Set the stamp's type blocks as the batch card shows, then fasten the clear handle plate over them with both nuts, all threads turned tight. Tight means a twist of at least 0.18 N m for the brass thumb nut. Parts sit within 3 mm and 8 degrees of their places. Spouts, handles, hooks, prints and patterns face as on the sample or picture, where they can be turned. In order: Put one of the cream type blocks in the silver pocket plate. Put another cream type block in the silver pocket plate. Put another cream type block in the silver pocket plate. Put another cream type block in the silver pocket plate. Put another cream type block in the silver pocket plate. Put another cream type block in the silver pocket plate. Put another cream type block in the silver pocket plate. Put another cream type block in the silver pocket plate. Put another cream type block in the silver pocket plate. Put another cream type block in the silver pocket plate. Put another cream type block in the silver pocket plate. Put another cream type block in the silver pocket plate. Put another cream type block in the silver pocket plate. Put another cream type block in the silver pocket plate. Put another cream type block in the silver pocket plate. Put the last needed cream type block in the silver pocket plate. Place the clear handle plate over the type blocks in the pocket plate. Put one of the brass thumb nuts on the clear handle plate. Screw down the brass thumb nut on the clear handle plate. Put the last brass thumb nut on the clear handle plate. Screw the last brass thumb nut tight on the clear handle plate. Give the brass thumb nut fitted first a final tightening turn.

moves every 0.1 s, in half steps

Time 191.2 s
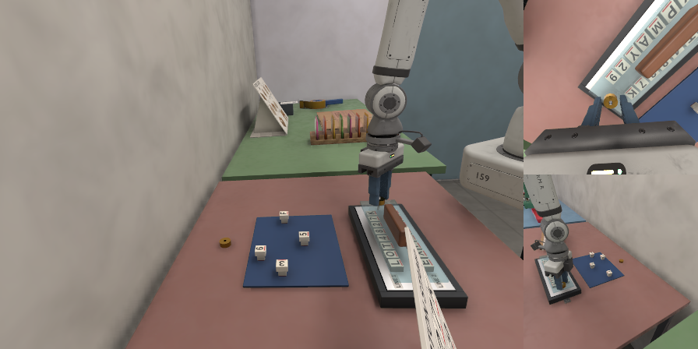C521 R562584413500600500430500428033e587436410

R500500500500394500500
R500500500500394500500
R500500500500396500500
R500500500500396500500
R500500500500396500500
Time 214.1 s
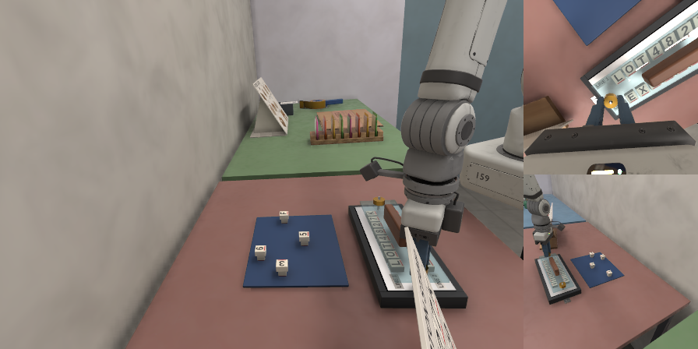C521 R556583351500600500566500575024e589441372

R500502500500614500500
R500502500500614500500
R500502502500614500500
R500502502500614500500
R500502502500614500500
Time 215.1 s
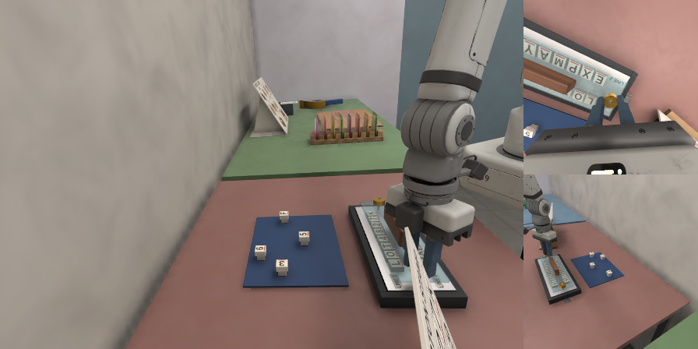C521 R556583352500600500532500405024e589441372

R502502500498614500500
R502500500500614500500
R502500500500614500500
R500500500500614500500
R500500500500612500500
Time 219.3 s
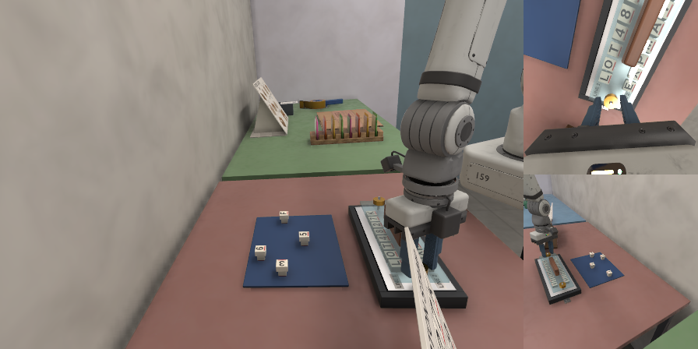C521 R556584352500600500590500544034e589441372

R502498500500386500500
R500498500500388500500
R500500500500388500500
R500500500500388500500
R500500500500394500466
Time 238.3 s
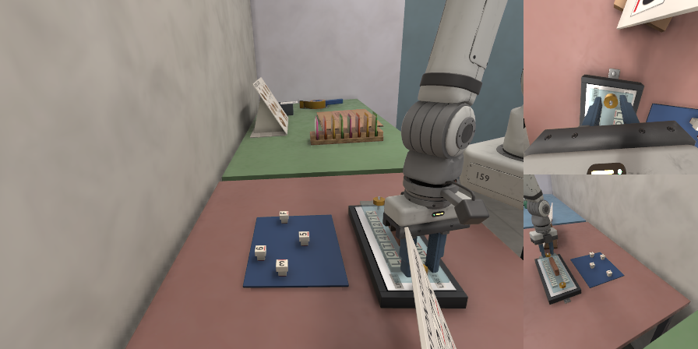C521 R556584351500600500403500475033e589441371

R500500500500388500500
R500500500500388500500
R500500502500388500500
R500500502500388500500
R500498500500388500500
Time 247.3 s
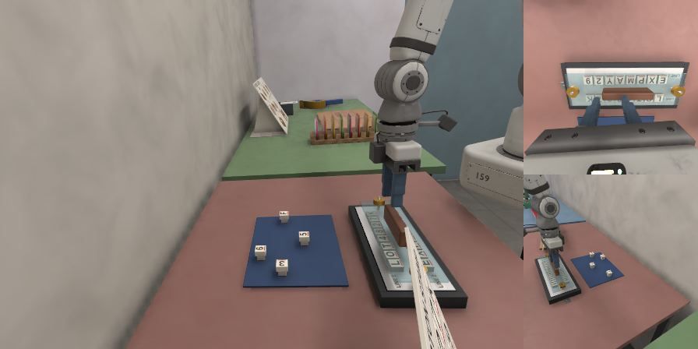C521 R560573392500600499507499400039e598430397

R505500555502410500500
R503500554502410500500
R505500555502412500500
R505502555500414500500
R504508550500420500500
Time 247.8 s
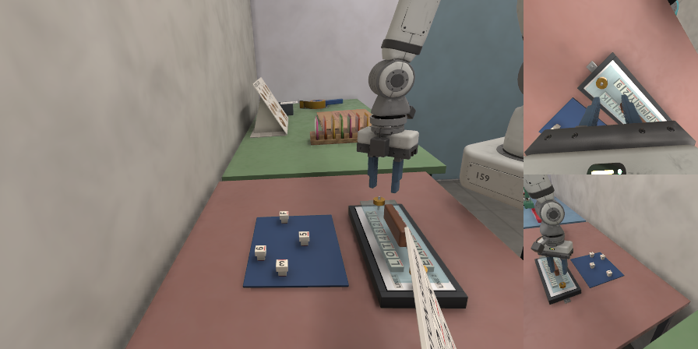C521 R561573407500600499577500437039e598429405

R504514542502430500500
R503520530502450500500
R502524517502470500500
R500520508500486500500
R500512502
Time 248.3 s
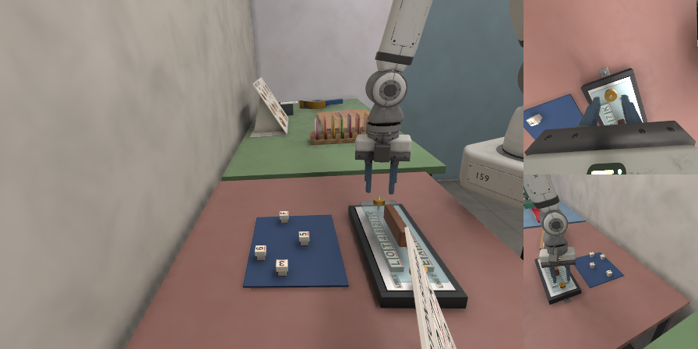C521 R562578413500600499594500466039e593432410

hold
hold
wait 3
R500506500500496500500
R500512500500492500500
R500518500500492500500
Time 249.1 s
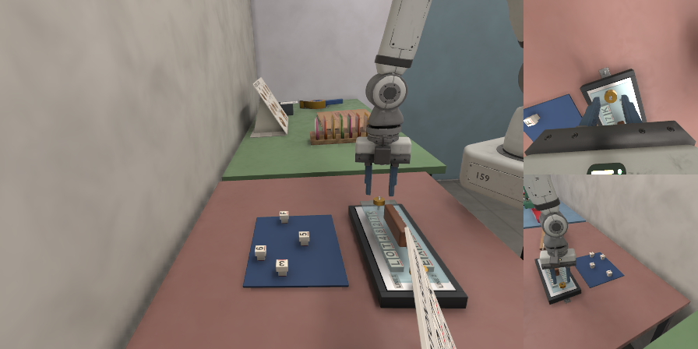C521 R562580413500600499595500468039e591433410

R500520500500492500500
R500520500
R500516500
hold
R500502500
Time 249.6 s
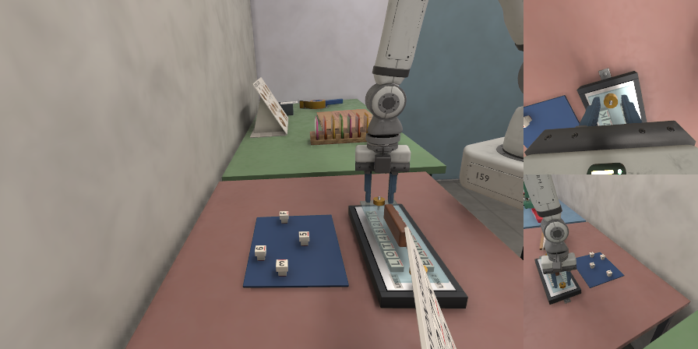C521 R562584413500600499596500471039e587436410

R500500500502500500462
hold
hold
hold
hold
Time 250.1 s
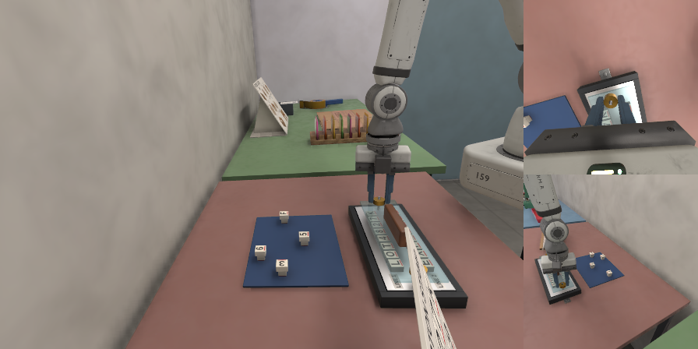C521 R562584413500600500596500471025e586436410

hold
R500500500500502500500
R500500500498516500500
R500500500498536500500
R500500500500564500500
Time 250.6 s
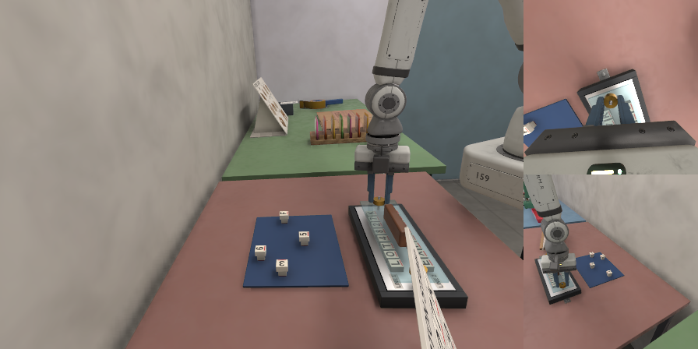C521 R562584413500600499591500459024e586436410

R500500500500586500500
R500500500500594500500
R500500500500596500500
R500500500500598500500
R500500500500598500500
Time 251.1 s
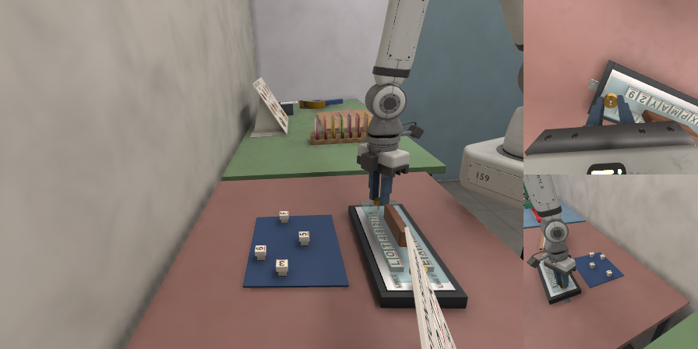C521 R562584413500600500539500408024e586436410

R500500500500598500500
R500498500500598500500
R500498500498600500500
R500498500498600500500
R500498500500598500500
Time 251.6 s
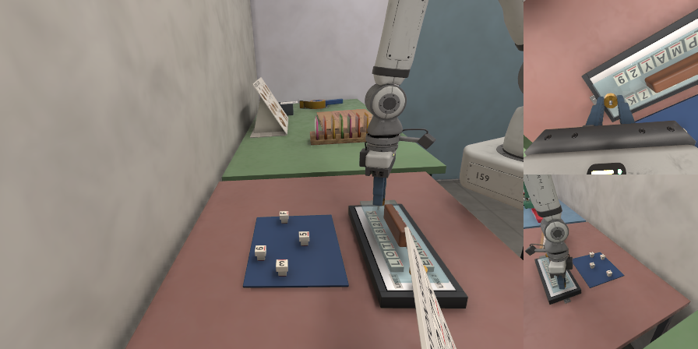C521 R562584413500600500444500417024e586436410

R500498500500594500500
R500498500500576500500
R500498500500552500500
R500498500500528500500
hold
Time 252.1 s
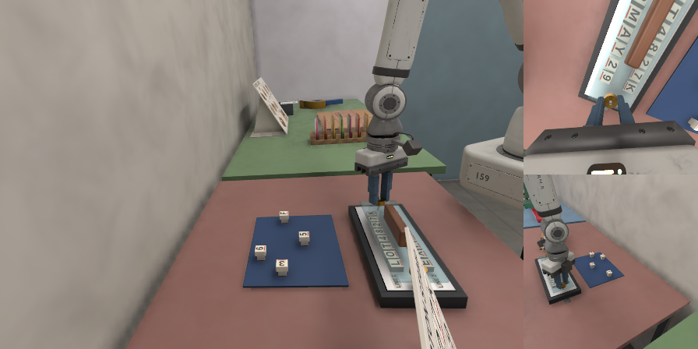C521 R562584413500600500408500461024e586436410

hold
hold
hold
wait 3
R500496500500518500500
R500496500500534500500
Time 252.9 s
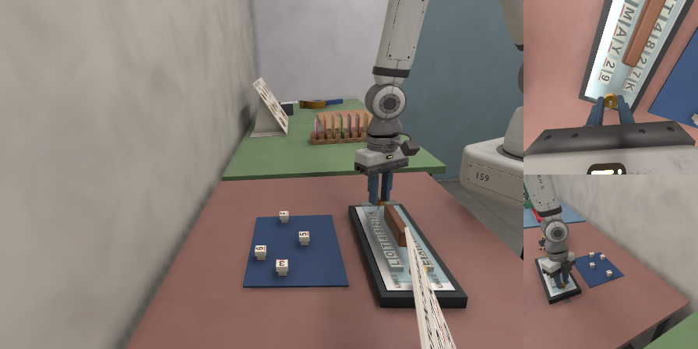C521 R562584413500600500405500469024e586436410

R500498500500536500500
R500498500500530500500
R500496500500534500500
R500496500500536500500
R500498500500526500500
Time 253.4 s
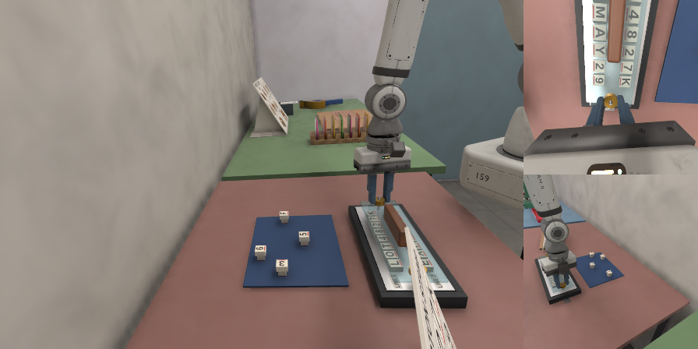C521 R562584413500600500400500497024e586436410

hold
hold
R500496500500502500527
hold
hold
R500498500
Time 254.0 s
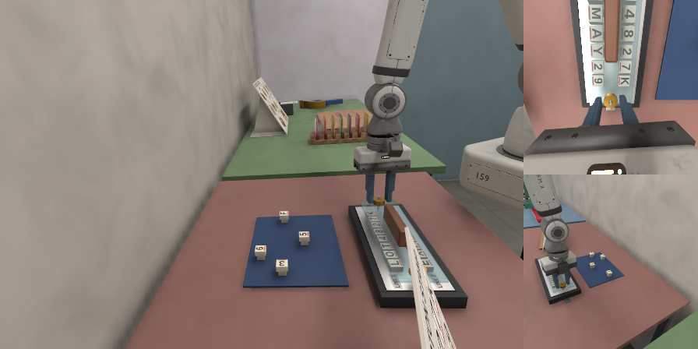C521 R562584413500600500400500500036e587436410

hold
hold
hold
R500496500
R500490500
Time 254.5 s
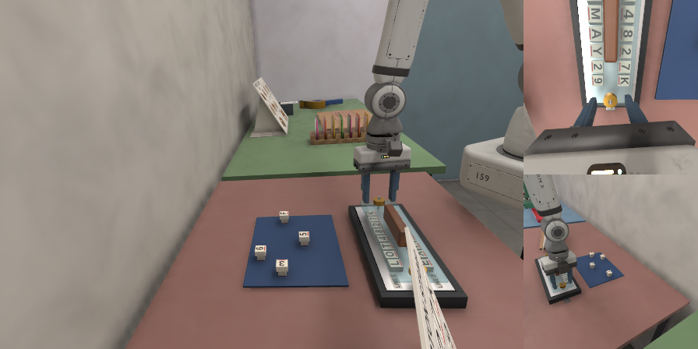C521 R561584413500600500400500500051e587436410

R500472500
R502454500
R502432500
R500418500
R500410500
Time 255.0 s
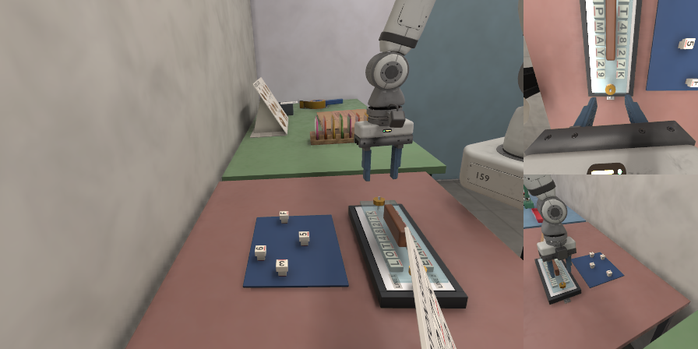C521 R562567413500600500400500500051e602428409

R500412500
R500426500
R498444500
R498466500
R500484500
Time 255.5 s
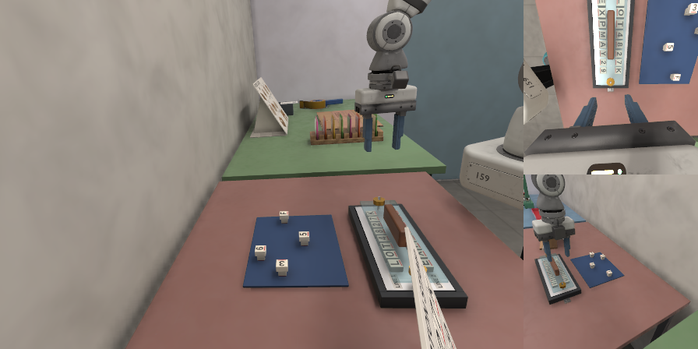C521 R562552413500600500400500500051e619421407

R500494502
hold
R500500500
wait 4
R500502500
hold
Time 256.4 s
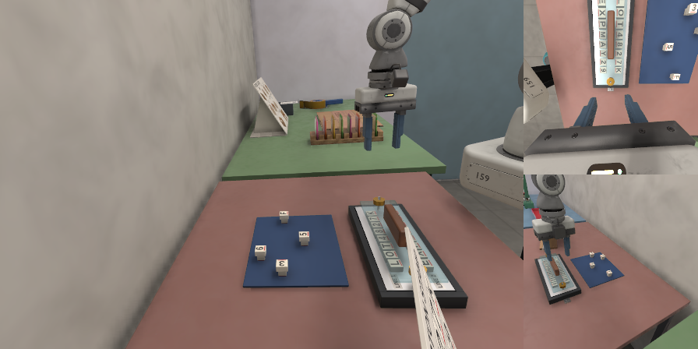C521 R562552413500600500400500500051e620421407

hold
hold
hold
hold
hold
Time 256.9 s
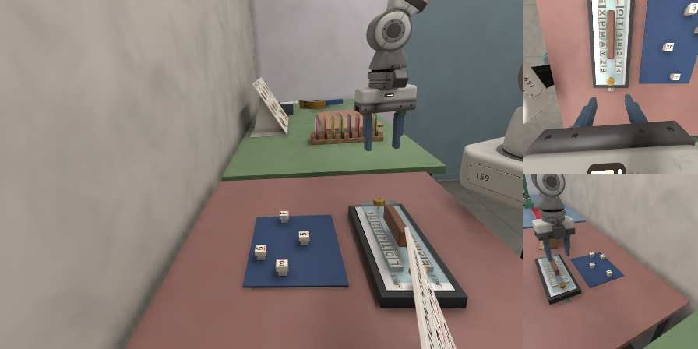C521 R562552413500600500400500500051e620421407

hold
hold
hold
hold
hold
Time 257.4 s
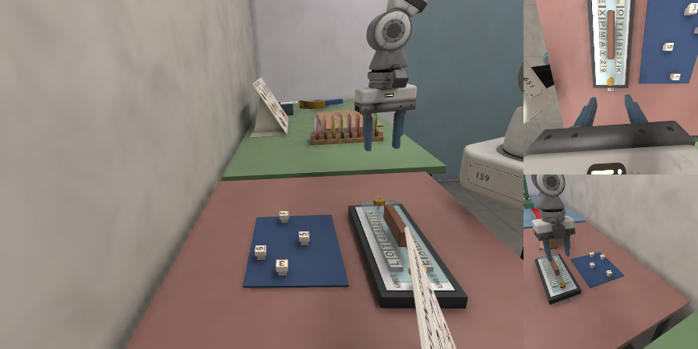C521 R562552413500600500400500500051e620421407

done
